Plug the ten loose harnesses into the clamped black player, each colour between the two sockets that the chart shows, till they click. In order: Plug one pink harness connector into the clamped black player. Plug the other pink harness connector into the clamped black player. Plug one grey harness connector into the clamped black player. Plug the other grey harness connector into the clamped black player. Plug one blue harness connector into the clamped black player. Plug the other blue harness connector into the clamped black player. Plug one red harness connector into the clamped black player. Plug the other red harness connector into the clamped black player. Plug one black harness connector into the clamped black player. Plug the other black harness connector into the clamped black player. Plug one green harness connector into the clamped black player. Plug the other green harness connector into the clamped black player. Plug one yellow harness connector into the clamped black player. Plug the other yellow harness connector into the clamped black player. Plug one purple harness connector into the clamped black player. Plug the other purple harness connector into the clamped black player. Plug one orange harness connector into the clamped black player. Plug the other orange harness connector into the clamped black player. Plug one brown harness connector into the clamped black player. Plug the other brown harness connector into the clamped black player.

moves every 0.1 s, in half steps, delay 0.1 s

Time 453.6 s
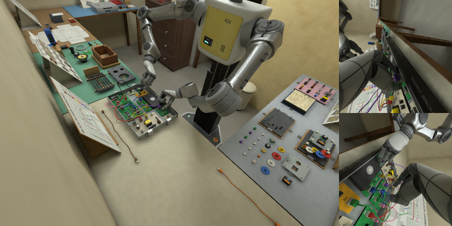C548 R469657446446572456564500423014t515529634i516572635m507547580r489544572e464595568 L499682427445573459560501420015t515473634i517429635m507453578r489456569e558596356

L522458517m500500502e491478498
L526442513501498501500i500501500r500500501e492466490
L524426500506496500500e503454479
R500492494 L517422478510492498500t500498500i500504500e521448465
R494476483500498500500 L509434451515486498500e546450450
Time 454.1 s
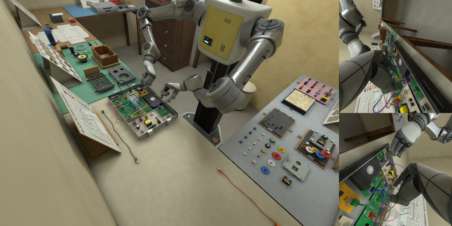C548 R469657446446572456564500423015t515529634i516573635m507547580r489544572e464595568 L504668429446574461561503421016t515472634i516426635m507453580r489457571e557590354

R486460468501494499500 L500452426521482498500t501487497i502513496m500500498r500500498e570456442
R477452452501492499500 L494468408527480497500t500499501i500502500m500500501r500500501e589460438
R476450437501490499500 L493474398530478497500t500498500i500503500m500500501r500500501e601464440
R488460427501488499500 L492474396530476497500t500491497i501510497m500500498r500500498e607468446
R506470422501486499500 L500470397531476499500t499502500i499497500m500499500r500499500e607472457
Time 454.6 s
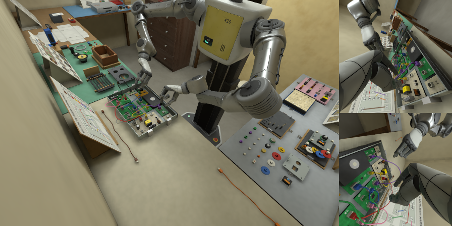C548 R464646432451573452569500428015t515529634i516573635m507547580r489544572e454584555 L503657405455585471576519437003t516464633i517437634m507453579r489457571e581576337

R526478418501484499500 L515474400531478499500r500500501
R539482416501484499500 L534484406531478496500
R544484419501484499500 L554496411531478496500
R542486425501486499500 L568504413530476497500e637514492
R537488439501488499500 L577510419530476497500e640520504
